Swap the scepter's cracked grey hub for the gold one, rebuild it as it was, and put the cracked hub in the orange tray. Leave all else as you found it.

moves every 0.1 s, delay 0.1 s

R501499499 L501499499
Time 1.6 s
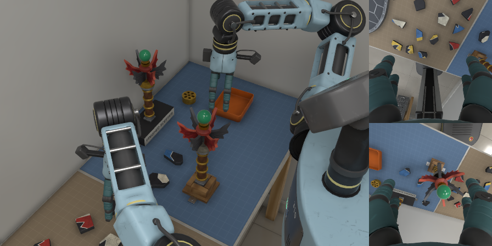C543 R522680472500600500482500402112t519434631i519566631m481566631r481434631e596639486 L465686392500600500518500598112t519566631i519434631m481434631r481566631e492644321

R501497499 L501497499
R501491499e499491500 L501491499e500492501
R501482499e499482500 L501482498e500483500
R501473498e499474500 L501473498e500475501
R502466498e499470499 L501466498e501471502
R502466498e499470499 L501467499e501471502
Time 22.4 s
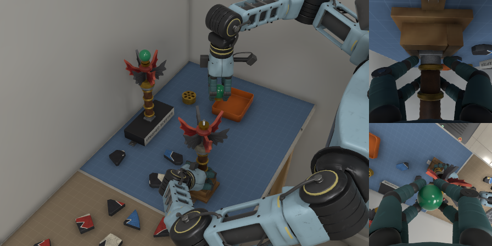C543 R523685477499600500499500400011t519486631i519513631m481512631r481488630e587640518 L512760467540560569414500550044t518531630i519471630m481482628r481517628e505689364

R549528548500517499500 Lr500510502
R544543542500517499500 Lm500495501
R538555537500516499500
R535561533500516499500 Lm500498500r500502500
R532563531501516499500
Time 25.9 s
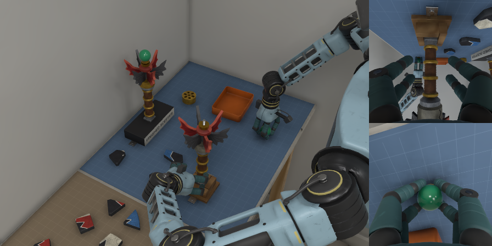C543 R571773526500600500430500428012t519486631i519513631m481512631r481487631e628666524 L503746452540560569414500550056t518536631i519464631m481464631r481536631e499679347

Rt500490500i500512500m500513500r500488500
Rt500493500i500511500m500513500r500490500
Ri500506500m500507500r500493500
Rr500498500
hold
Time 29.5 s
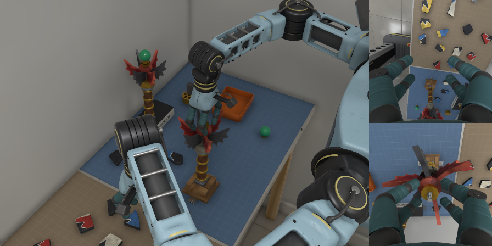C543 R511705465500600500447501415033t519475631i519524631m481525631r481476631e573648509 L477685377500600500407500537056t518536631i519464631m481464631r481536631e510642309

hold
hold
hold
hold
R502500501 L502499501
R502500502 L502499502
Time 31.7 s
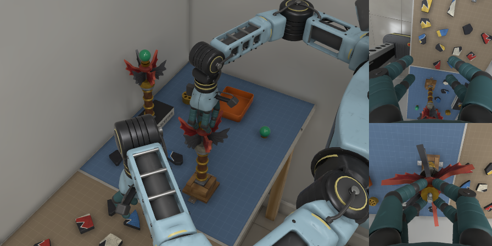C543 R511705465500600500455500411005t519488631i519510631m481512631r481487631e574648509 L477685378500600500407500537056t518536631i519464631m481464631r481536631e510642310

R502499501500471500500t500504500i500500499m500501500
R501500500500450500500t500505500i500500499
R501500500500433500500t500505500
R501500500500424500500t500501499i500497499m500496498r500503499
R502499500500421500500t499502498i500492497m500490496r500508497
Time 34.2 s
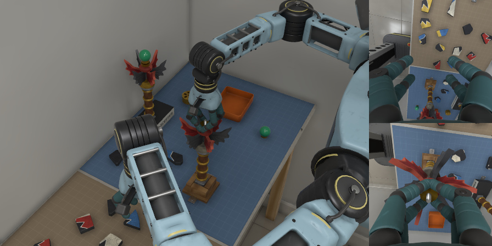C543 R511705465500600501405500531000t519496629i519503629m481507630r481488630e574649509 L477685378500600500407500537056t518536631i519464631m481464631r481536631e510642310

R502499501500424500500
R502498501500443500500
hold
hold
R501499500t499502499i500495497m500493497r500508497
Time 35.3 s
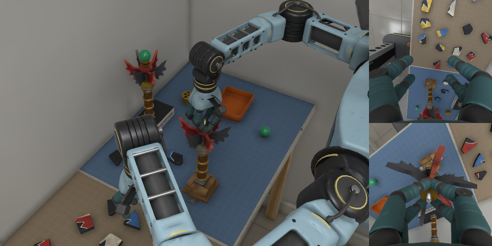C543 R511705465500600500412500452000t519495629i519504629m481508630r481487630e574650509 L477685378500600500407500537056t518536631i519464631m481464631r481536631e510642310

R502499500500530500500t499489502i500512502m500509501r500497501e500498501
R502499501500552500500t499490501r500497501
R501500501500569500500t499493501i500504500m500503500
R501500501500578500500i500501500
R502500500500581500500t499500500
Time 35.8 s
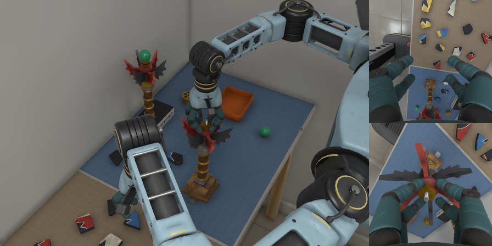C543 R511705465500600500400500496019t519482631i519517631m481517631r481483631e574649509 L477685378500600500407500537056t518536631i519464631m481464631r481536631e510642310

R502499500500582501500t500502500
R502499500500582501500t500503500r500501500e500499501
R502499500500582501500t501502500
R502500501500582500500
R502500501500582500500
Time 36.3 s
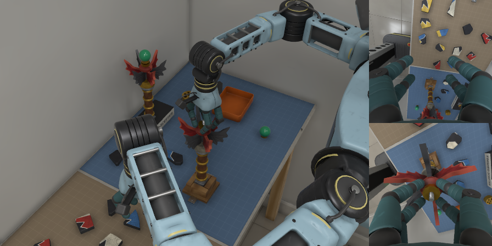C543 R511705465500600500451500587018t518483631i519517631m481517631r481483631e574649509 L477685378500600500407500537056t518536631i519464631m481464631r481536631e510642310

R501500501500583500500
R501499500500583500500e499498500
R501499500500582500500
R502499500500582500500
R502500500500582500500
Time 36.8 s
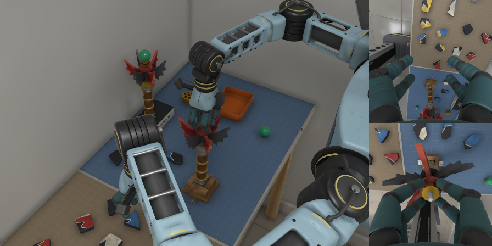C543 R511705465500600500557500582018t519483631i519517631m481517631r481484631e574649509 L477685378500600500407500537056t518536631i519464631m481464631r481536631e510642310

R502500500500582500500
R502500500500582500500
R501499501500582500500
R501499501500583500500e499498500
R501499501500583500500
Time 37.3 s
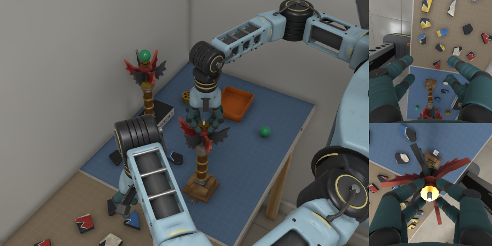C543 R511705465500600500597500475018t519483631i519517631m481517631r481484631e574649509 L477685378500600500407500537056t518536631i519464631m481464631r481536631e510641310

R502500500500583500500
R502500500500582500500
R502500500500582500500
R501499500500582500500
R501499500500582500500e499497499 Le499500502
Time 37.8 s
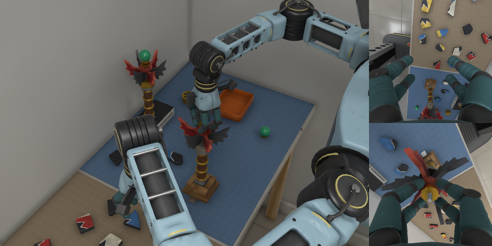C543 R511705465500600500520500402018t519483631i519517631m481517631r481484631e574649509 L477685378500600500407500537056t518536631i519464631m481464631r481536631e510641310

R501499501500578500500
R502500501500558500500
hold
hold
hold
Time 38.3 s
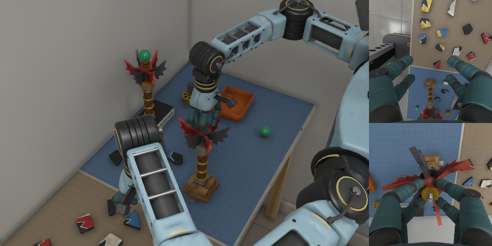C543 R511705465500600500442500419018t519483631i519517631m481517631r481484631e574648509 L477685378500600500407500537056t518536631i519464631m481464631r481536631e510641310

hold
R501499500
Rt500506500i500495500m500496500r500506500
hold
R502499500500498500500t500506500i500494500m500496501r500506500
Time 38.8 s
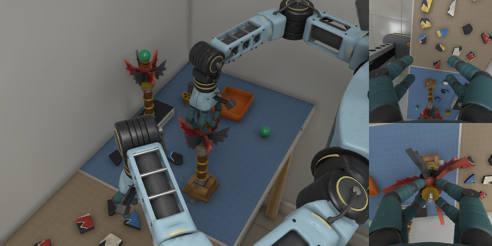C543 R511705465500600500440500420013t519486631i519515631m481515631r481486632e574648509 L477685378500600500407500537056t518536631i519464631m481464631r481536631e510641310

Rt500506500i500494500m500496501r500506500
R502500500500497500500t500506500i500494500m500495500r500501500
R502500500500497500500i500494499m500499499r500500499
R501500500500496500500t500502499i500497499m500497499r500504499
R501500501500495500500t500505498i500493497m500492497r500510497
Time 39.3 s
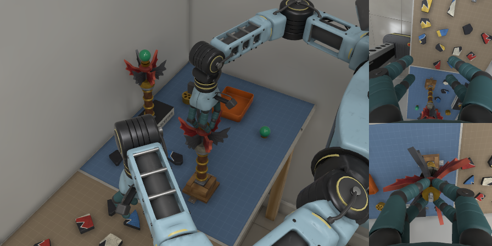C543 R511705465500600500443501418001t519492632i519509632m481512632r481488632e574648509 L477685378500600500407500537056t518536631i519464631m481464631r481536631e510641310

R501500501500489500500t500508496i500489494m500487495r500515494
R502500501500470500500t499509495i500486493m500485493r500516492
R502499500499448501500m500486494r500514493
R502499500499431500500t499508496i500487494r500514493
R502498500500423500500r500514494
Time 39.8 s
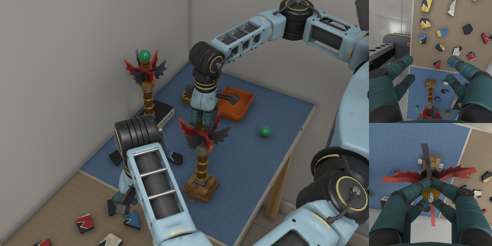C543 R511705465500600500476500403000t519495630i519508631m481509631r481492631e574648509 L477685378500600500407500537056t518536631i519464631m481464631r481536631e510642310

R502498500500420500500
R501498500500419500500
R501499500500418500500
R502499500500418500500
R502499500500418500500
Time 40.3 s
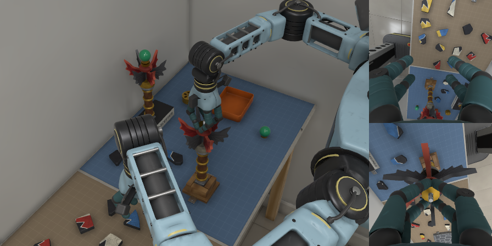C543 R511705465500600500574500433000t520495630i519508631m481509631r481493631e574649509 L477685378500600500407500537056t518536631i519464631m481464631r481536631e510642310

R502499501500418500500
R502499501500418500500
R502499501500418500500
R502499500500418500500
R502499500499418500500e500498500
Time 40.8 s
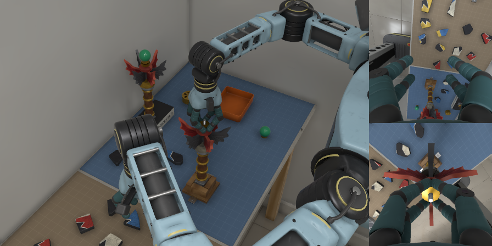C543 R511705465501600500589499546000t520495630i519508631m481509631r481493631e574649509 L477685378500600500407500537056t518536631i519464631m481464631r481536631e510641310

R502498500499418500500
R502498500499418500500
R502499500500418501500
R501499500500418501500
R501499500500418500500
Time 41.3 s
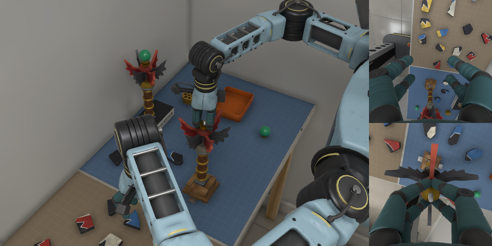C543 R511705465500600500509500600000t520495630i519508631m481509631r481493631e574649509 L477685378500600500407500537056t518536631i519464631m481464631r481536631e510641310

R501498501500419500500
R502498501500419500500
R502499501500418500500
R502499500500418500500
R502499500500418500500
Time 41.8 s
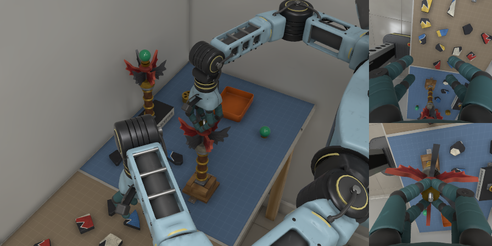C543 R511705465500600501415500553000t520495630i519508631m481509631r481493631e574649509 L477685378500600500407500537056t518536631i519464631m481464631r481536631e510641310

R501498500500418500500
R501498500500422500500
R501499500500443500500
R502499500500467500500
hold
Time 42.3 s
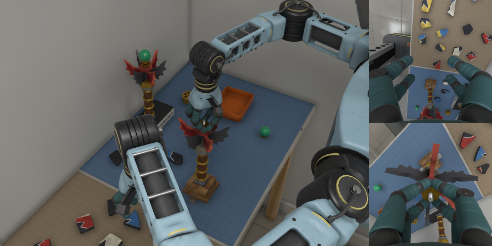C543 R511705465500600500410500456000t520495630i519508631m481509631r481493631e574649509 L477685378500600500407500537056t518536631i519464631m481464631r481536631e510641310

hold
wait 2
Rt499507497
R501499501500502500500t499503498i500492496m500492496r500508495
R501499501499504500500t499495500i500501499m500501499r500498499
R501499501499511500500t499490501i500508500m500507500r500492500
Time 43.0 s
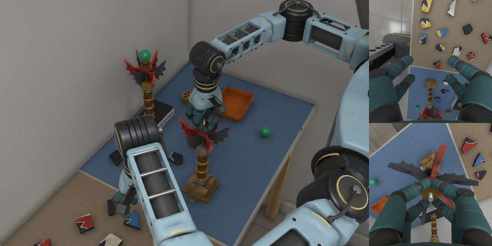C543 R511705465500600501412500453000t519494630i519508631m481509631r481492631e574649509 L477685378500600500407500537056t518536631i519464631m481464631r481536631e510641310

R502499500500530500500t499490501i500509501m500507501r500492500
R502499500500552500500t499491501i500509501m500507501r500492500
R502499500500569500500t500496500i500505500m500503500e499498500
R501499500500578500500t500499500i500501500m500501500r500498500
R501499501500581500500t500501500r500501500
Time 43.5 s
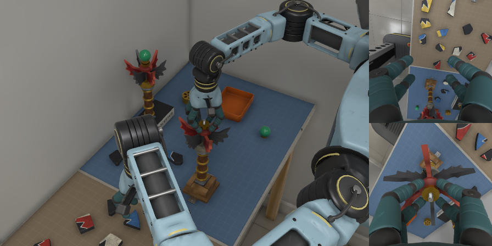C543 R511704465500600500400500496019t518482631i519517631m481517631r481483631e574649509 L477685378500600500407500537056t518536631i519464631m481464631r481536631e510641310

R502500500500582500500r500501500
R502500500500582500500t500501500
R502500500500582500500
R502499501500582500500
R502499501500582500500
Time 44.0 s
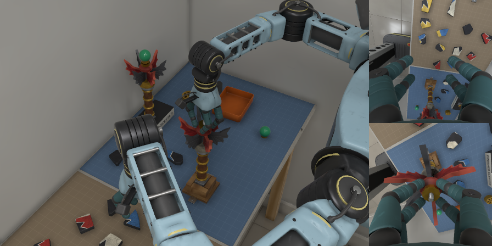C543 R511704465501600500451500587018t518483631i519517631m481517631r481483631e574649509 L477685378500600500407500537056t518536631i519464631m481464631r481536631e510641310

R502499501500582500500e500497500 Le499501501
R501499500501582500500
R501499500501582500500
R502500500501582500500
R502500500500582501500
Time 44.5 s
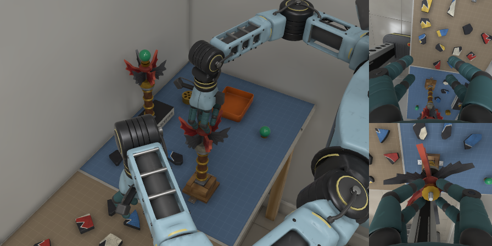C543 R511704465501600500557500582018t518483631i519517631m481517631r481483631e574648509 L477685378500600500407500537056t518536631i519464631m481464631r481536631e510641310

R502500501500582501500
R502499501500582500500
R501499500500582500500
R501500500500582500500
R501500500500582500500
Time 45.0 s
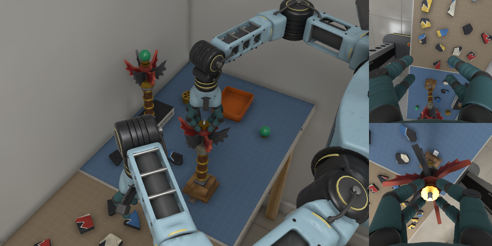C543 R511704465500600500599500486018t518483631i519517631m481517631r481483631e574648509 L477685378500600500407500537056t518536631i519464631m481464631r481536631e510641310

R502500500500583500500e498497498
R502499500500583500500
R502499501500582500500
R501499501500582500500
R501499501500582500500
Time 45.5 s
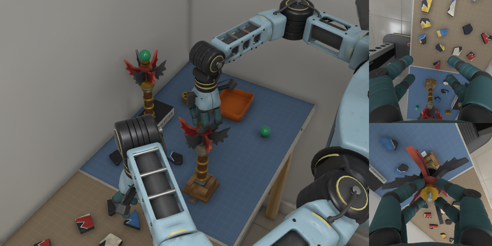C543 R511704465500600500531500405018t518483631i519517631m481517631r481483631e574648509 L477685378500600500407500537056t518536631i519464631m481464631r481536631e510641310

R501500500500578500500
R502500500500557500500
R502500500500534501500
hold
hold
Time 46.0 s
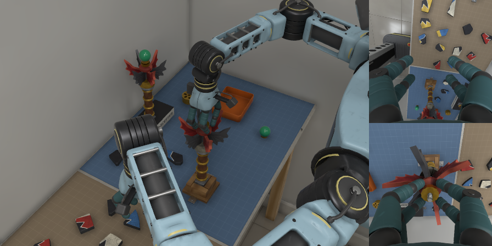C543 R511704465500600500444500417018t518483631i519517631m481517631r481483631e574648509 L477685378500600500407500537056t518536631i519464631m481464631r481536631e510641310

hold
hold
R501499500500498500500t500506500i500495500m500495500r500505500
hold
R501499500500497500500t500506500i500495500m500495500
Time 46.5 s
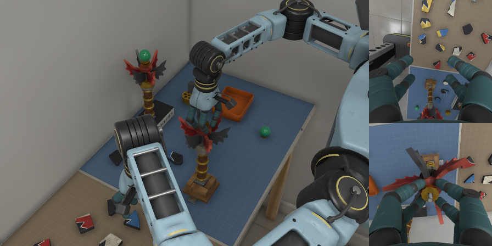C543 R511704465500600500441500419013t518486631i519515631m481515631r481485631e574648509 L477685378500600500407500537056t518536631i519464631m481464631r481536631e510641310

R502499501500497500500t500506500i500495500m500495500r500505500
R502499501500497500500t500506500i500495500m500497500r500505500
R502500501500496500500t500500499i500495500m500500499r500499500
R502500500500495500500t500499499i500494499m500500499r500499499
R501500500500489500500t500504499i500497499m500496499r500503499
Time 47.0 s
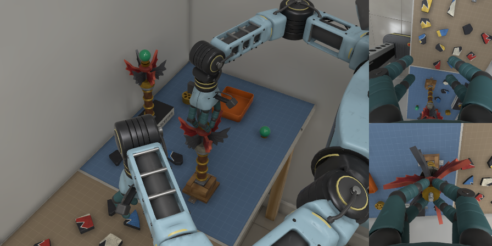C543 R511704465500600500444500417003t519491632i519510632m481512631r481488632e574648509 L477685378500600500407500537056t518536631i519464631m481464631r481536631e510641310

R501499500500470500500t500508498i500494497m500492498r500510497
R501499500500448500500t500510497i500492496m500490497r500513496
R502499500500431500500i500491495m500490496
R502499500500423500500i500489495m500490496r500510496
R502499500500420500500t499507496i500488494m500488495r500511495
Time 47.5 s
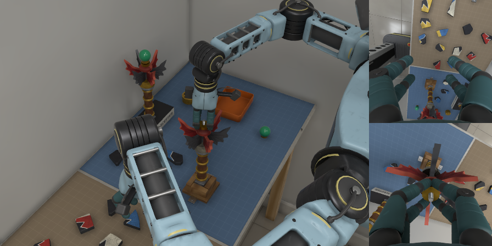C543 R511704465500600500496500400000t519494631i519509631m481510631r481491631e574648509 L477685378500600500407500537056t518536631i519464631m481464631r481536631e510641310

R502499501500419500500t499508496i500487494m500487494r500512494
R502499501500418500500
R502499501500418500500
R502499500500418500500
R502499500500418500500
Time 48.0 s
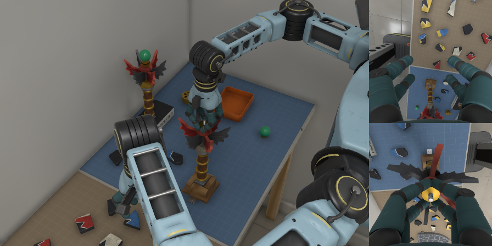C543 R511704465500600500587500451000t519495630i519509631m481509631r481491630e574649509 L477685378500600500407500537056t518536631i519464631m481464631r481536631e510641310

R502499500500418500500
R501499500500418500500
R501499500500418500500e499498500
R501499500500418500500
R502499500500418500500
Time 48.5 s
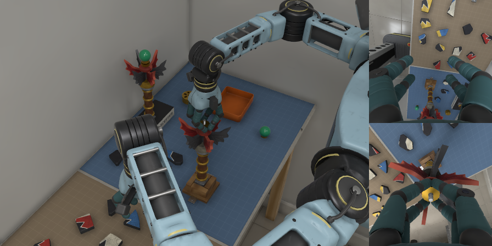C543 R511704465500600500583500556000t519495630i519509631m481509631r481492630e574649509 L477685378500600500407500537056t518536631i519464631m481464631r481536631e510641310

R502499501500418500500
R502499501500418500500
R502499501499418500500
R502499500499418500500
R502499500499418500500
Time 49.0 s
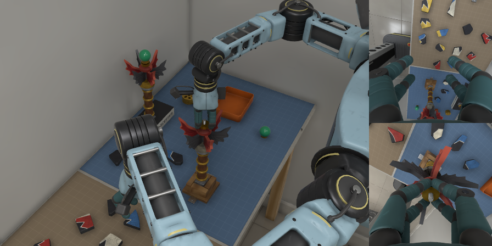C543 R511704465501600500486500599000t519495630i519509631m481509631r481492630e574649509 L477685378500600500407500537056t518536631i519464631m481464631r481536631e510641310

R502498500500418500500
R501498500500418500500
R501499500500418500500
R501499500499418500500
R502499501499418500500
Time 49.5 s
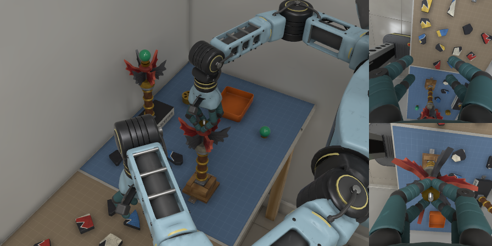C543 R511704465500600501405500532000t519495630i519509631m481509631r481491630e574649509 L477685378500600500407500537056t518536631i519464631m481464631r481536631e510641310

R502498501500422500500
R502499501500443500500
R501499500500466500500
hold
hold
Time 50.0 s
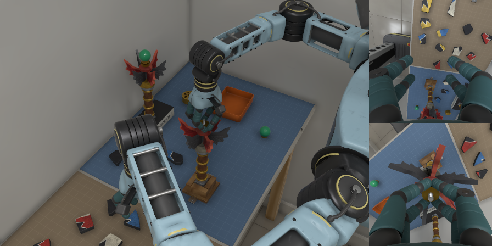C543 R511704465500600500412500453000t519495630i519509631m481508631r481491630e574649509 L477685378500600500407500537056t518536631i519464631m481464631r481536631e510641310

hold
hold
R502499500500501501500m500489495
R502499500500503501500t499503498i500492496m500493497r500507497
R502499501500505500500t499495500i500501499m500501499r500499499
R502499501500511500500t499490500i500507500m500507500r500493500
